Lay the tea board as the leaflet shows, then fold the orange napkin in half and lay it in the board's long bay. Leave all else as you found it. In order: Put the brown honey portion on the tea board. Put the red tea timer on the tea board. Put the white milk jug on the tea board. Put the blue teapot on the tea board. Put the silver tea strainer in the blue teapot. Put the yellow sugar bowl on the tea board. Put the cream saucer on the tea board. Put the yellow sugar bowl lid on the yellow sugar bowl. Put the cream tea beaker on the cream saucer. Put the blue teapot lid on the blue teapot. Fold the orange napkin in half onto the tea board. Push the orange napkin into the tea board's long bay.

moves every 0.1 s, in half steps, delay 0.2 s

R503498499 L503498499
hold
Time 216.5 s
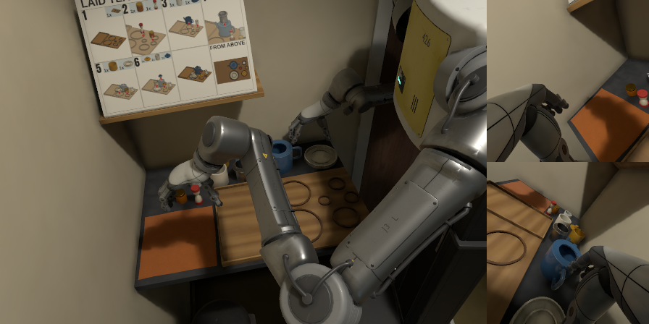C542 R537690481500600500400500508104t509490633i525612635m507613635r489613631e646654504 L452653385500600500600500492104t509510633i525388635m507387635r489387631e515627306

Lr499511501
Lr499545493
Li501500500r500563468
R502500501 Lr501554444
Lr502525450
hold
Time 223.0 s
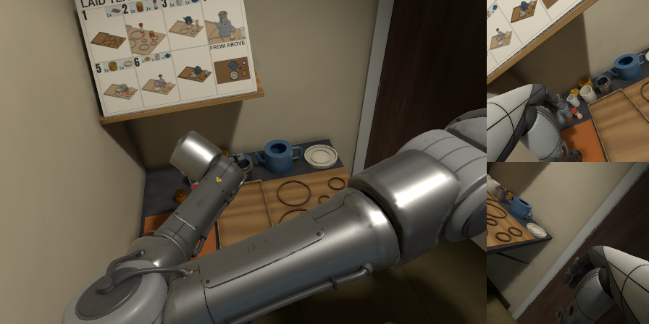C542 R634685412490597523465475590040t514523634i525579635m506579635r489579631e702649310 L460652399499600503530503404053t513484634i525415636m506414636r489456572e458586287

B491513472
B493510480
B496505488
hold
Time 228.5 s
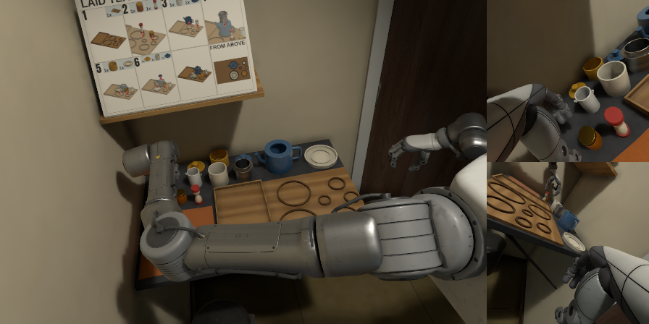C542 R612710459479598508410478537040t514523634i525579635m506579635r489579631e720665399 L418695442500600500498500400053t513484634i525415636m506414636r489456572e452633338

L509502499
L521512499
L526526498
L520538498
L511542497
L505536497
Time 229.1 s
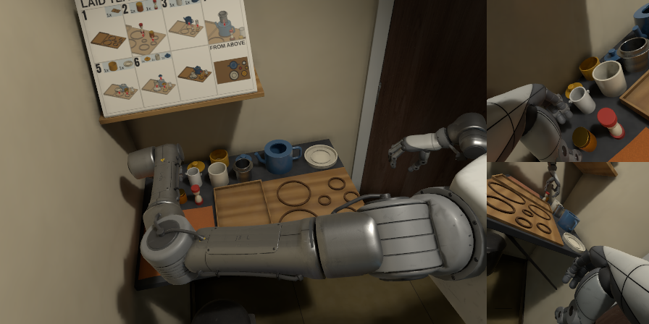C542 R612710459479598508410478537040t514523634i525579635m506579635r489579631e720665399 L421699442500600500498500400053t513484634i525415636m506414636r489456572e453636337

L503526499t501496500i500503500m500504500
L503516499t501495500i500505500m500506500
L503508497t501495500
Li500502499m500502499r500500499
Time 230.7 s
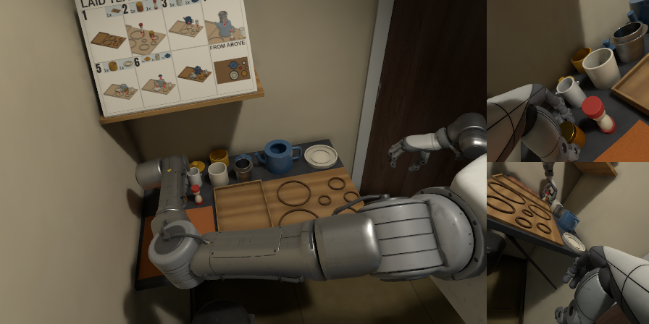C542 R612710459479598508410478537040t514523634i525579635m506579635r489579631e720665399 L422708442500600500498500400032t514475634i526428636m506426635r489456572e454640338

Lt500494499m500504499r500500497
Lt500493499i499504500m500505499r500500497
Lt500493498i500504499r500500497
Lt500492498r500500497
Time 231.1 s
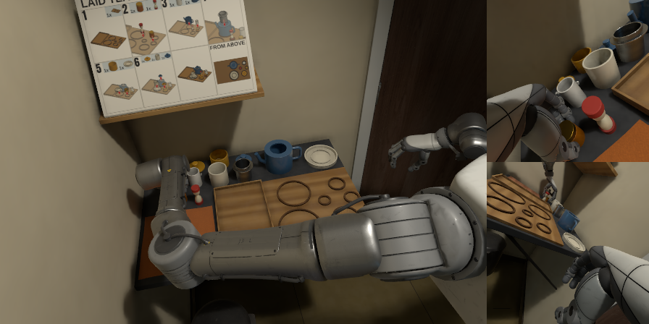C542 R612710459479598508410478537040t514523634i525579635m506579635r489579631e720665399 L422708442500600500498500400030t515473634i525428635m506427635r489456568e454640338

R503496499 L503494499t500492498r500499497
R503480499 L503480499t500492498m500504498r500499497
R501458498 L503458499t500492498r500499497
R501430498 L501426498t500491498m500505498r500499497
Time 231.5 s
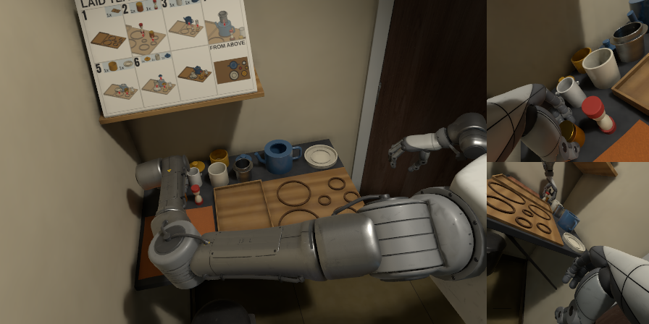C542 R613709459479598508410478537040t514523634i525579635m506579635r489579631e720665400 L422707442500600500498500400029t515473634i526429635m506427636r489456564e454639338

R497412501500498500500 L505406497500502500500t500491498
R478412503499492497500 L520408496500506500500t500490498m500506498r500499499
R460424508497486495500 L541426497500510500500t500489498i499504499r500499499
R453446510497486495500 L567456494500518500500t500489498
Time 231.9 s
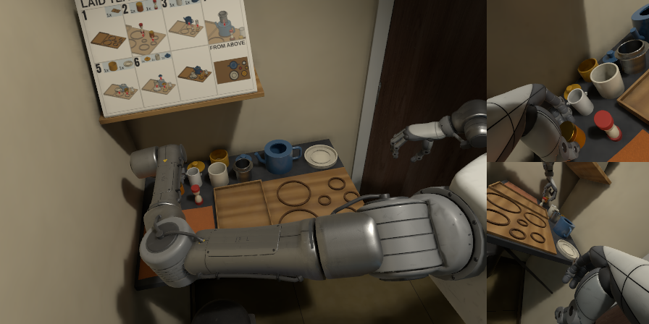C542 R611694459480598508409478536040t514523634i525579635m506579635r489579631e721657407 L423691442500600500497500400029t515473634i526429635m506427635r489454561e451631334

R459468510497488495500 L591480492501526498500t500489498e495486484
R478484503 L607494488501530498500t500490498e496492486
L613498488500532500500t500490498
R503498497 L618502488498532499500t500490498
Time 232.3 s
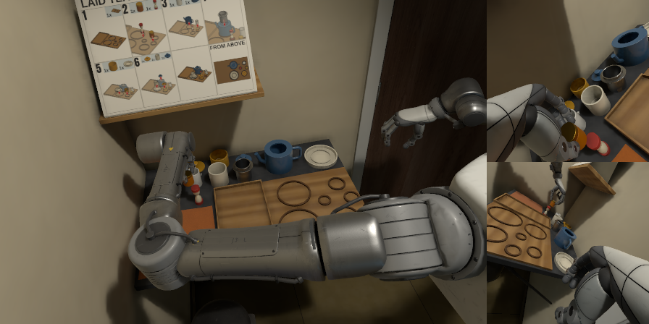C542 R602684462483599504405483527040t514523634i525579635m506579635r489579631e714652417 L438684441499600500482500402028t515472634i526429635m506427635r489453560e449627330

L618504488499532497500t500490498
L615506489501532498500t500490498
L613506490501532498500t500490498
R501498498 L614504491499532497500t500490498
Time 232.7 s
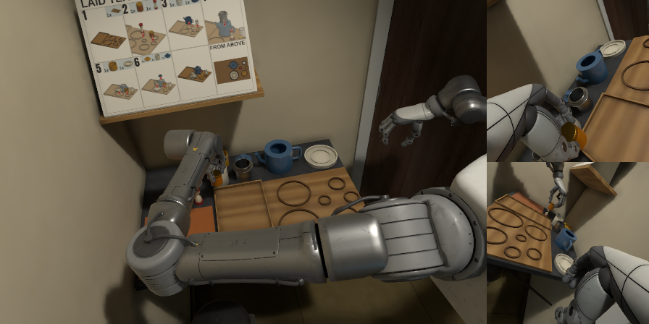C542 R602684461483598504405483527040t514523634i525579635m506579635r489579631e714652417 L466685438499600500457500410028t515472634i526429635m506427635r489453560e450629329

L615504489499532497500t499490498
L615504489501532498500t499490498
L615504489501532498500t499490498
L613504490500532500500t499490498
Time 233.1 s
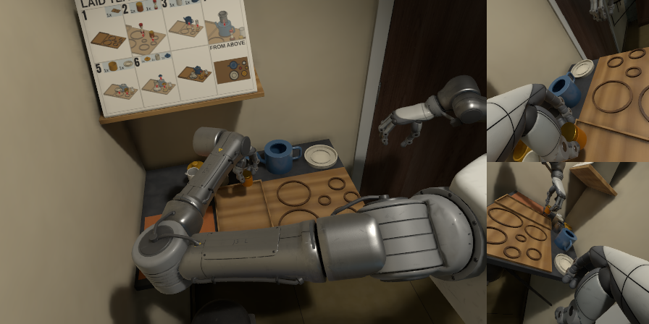C542 R602684461483598504405483527040t514523634i525579635m506579635r489579631e714652418 L487686437499600500439500421028t515472634i526429635m506427635r489453560e451633333

L613504490500532500500t499490498
L613504490499532497500t499490498
L613502488499532497500t499490498
L613502488501532498500t499490498
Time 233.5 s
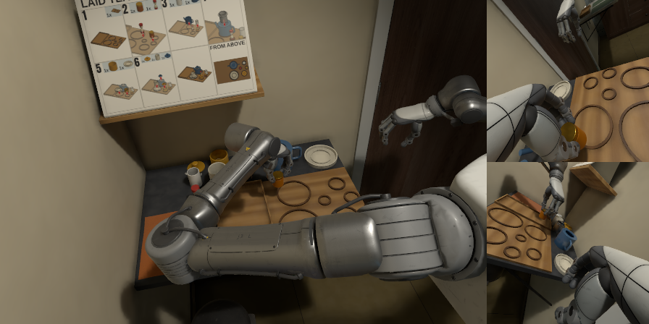C542 R602684461483598504405483527040t514523634i525579635m506579635r489579631e714652417 L512687435499600500422500438028t515472634i526429635m506427635r489453560e455639343

L613502490500532500500t499490498
L613504490500532500500t499490498
L611504488501530498500t499490498
L609508487501530498500t499490498
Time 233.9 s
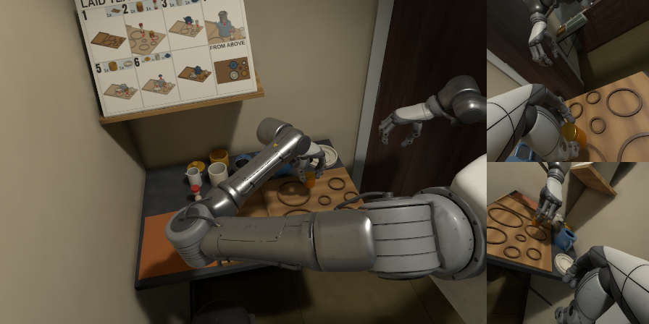C542 R602684461483598504405483527040t514523634i525579635m506579635r489579631e714652417 L539688433499600500408499462028t515472634i526429635m506427635r489453560e462645357

L602514489500528500500t499490497i499503500
L580532492500522500500t499490497
L555548493501516498500t499490497
L527546494501508498500t499490498i500504499
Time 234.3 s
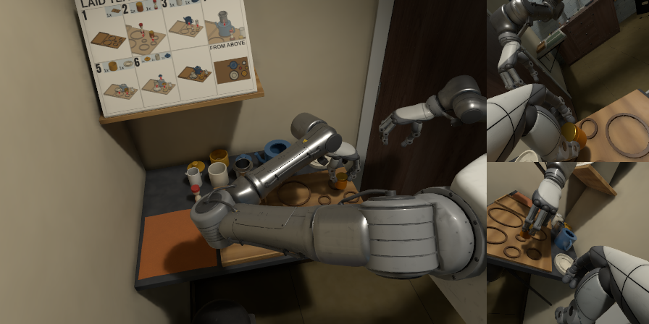C542 R602684461483598504405483527040t514523634i525579635m506579635r489579631e714652417 L559691431499600500402499480028t515472634i525429635m506427635r489453560e473651369

L508534496t498490498
L499518496t498490498
Lt498490498
Lt498490498i499503499
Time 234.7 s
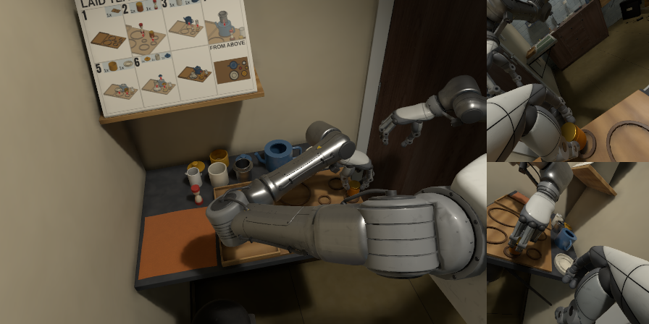C542 R602684461483598504405482527040t514523634i525579635m506579635r489579631e714652417 L564701431500600500401500485028t515472634i526429635m506427635r489453560e476656370

Lt498490498
Lt498490497
Lt498490497
L499498497t498490497
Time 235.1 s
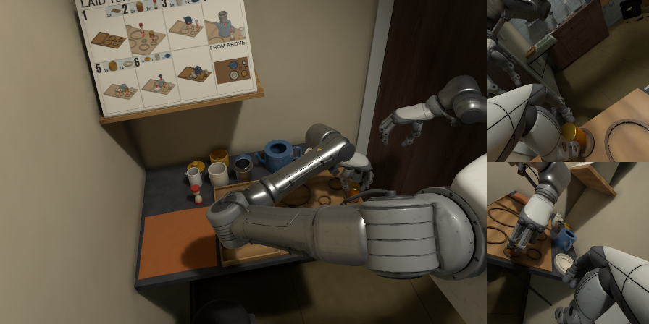C542 R602684461483598504405482527040t514523634i525579635m506579635r489579631e714652417 L564701431500600500401500485028t515472634i526429635m506427635r489453560e476656370

R499496497 L497498497t498490498
Lt498490498
Lt498490498
R499498497 Lt498490498
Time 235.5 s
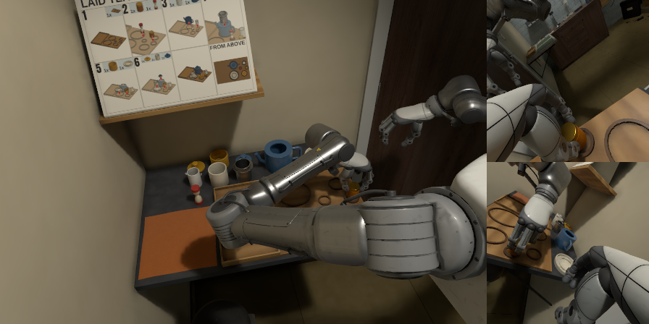C542 R602684461483598504405482527040t514523634i525579635m506579635r489579631e714652418 L564701431500600500401500485028t515472634i526429635m506427635r489453560e476656369

Lt498490498
L499500497t498490498
L498504493t498490498
L498508493t498490498
L497510495t498490497
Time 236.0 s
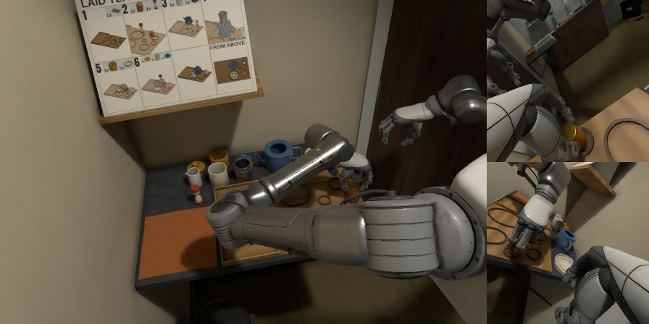C542 R602684461483598504405482527040t514523634i525579635m506579635r489579631e714652418 L564701430500600500401500485028t515472634i526429635m506427635r489453560e475656369

L499510496t498490497
Lt498490497
Lt497490498
Lt497489498m500506498
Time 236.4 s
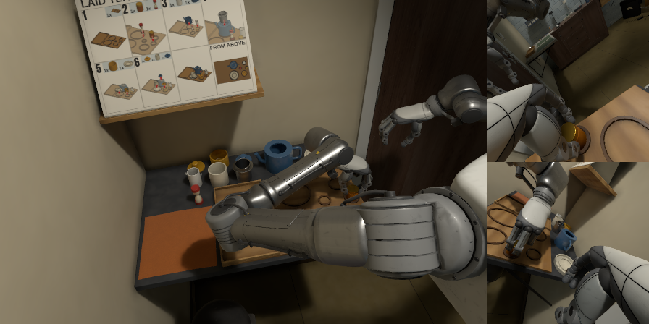C542 R602684461483598504405482527040t514523634i525579635m506579635r489579631e714652418 L564703430500600500401500485028t515472634i526429635m506427635r489453560e475657368

Lt497489498
Lt499495499i500501500m500503499
Lt500500499i500501500m500500501
Lt500501500i500499500m500499500
hold
Lt500501500i500498500m500499499
Lm500499500
Lt499505500i500495500m500494500r500500501
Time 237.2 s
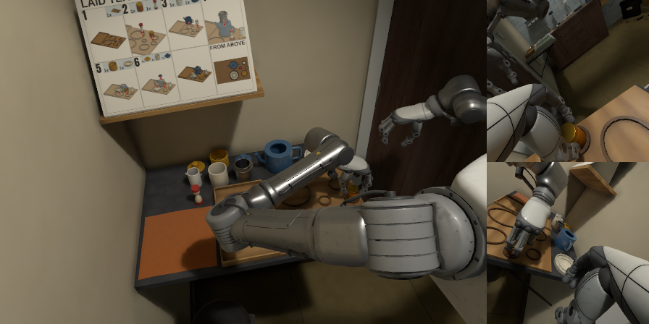C542 R602684461483598504405482527040t514523634i525579635m506579635r489579631e714652418 L564703430500600500401500485032t514475634i526428635m506426635r489453560e476657368

Lt499505500i500492500m500494500r500502505
Lr500503507
Lr500503507
Lr500501506
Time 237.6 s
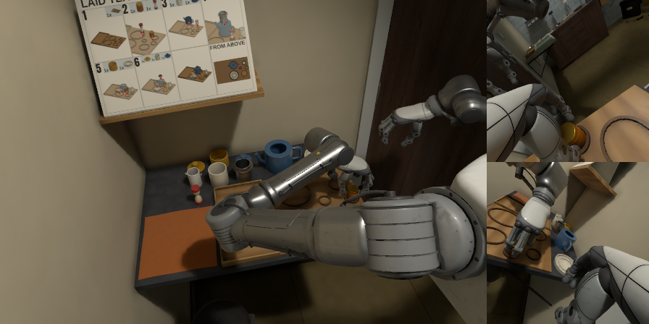C542 R602684461483598504405482527040t514523634i525579635m506579635r489579631e714652418 L564703430500600500401500485043t514479634i526421635m506420635r489456564e476657368

hold
L498488499r500500503
L496472499
L484456499500496500500
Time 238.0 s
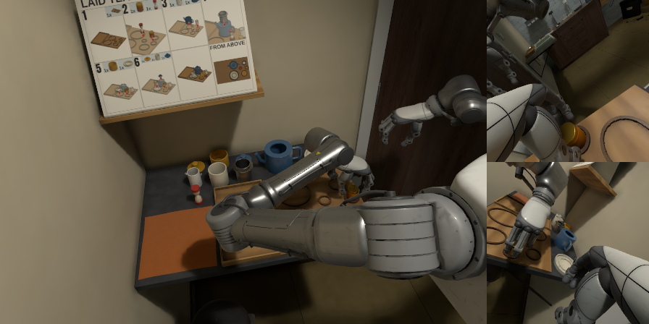C542 R602684461483598504405482527040t514523634i525579635m506579635r489579631e714652418 L563703430500600500401500485044t514480634i526419635m506419635r489457571e475657368

L462446500500490500500
L436452502500484500500
L410472504500476500500
L393486505500472500500
